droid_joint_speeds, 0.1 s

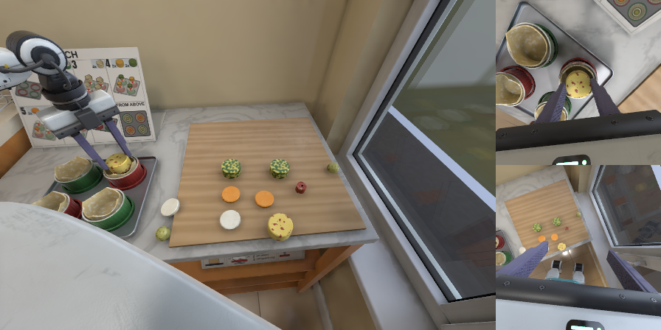R joints 155 11 -90 64 129 -116 62, 347 -51 536, 34 0 -94, 0 -100 0, 128. L joints 78 99 -75 109 -87 93 -94, 317 517 87, 0 0 -100, 97 -25 0, 53. Torso joints 315. Head 25 48. Camera 141 33 462, 61 28 -74, 42 -91 0

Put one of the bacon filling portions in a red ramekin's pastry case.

[0.00, 0.00, 0.00, 0.00, 0.00, 0.00, 0.00, 0.00, -0.10, -0.01, -0.10, -0.01, -0.05, -0.19, 0.00, 0.60, 0.000, 0.00, 0.00]
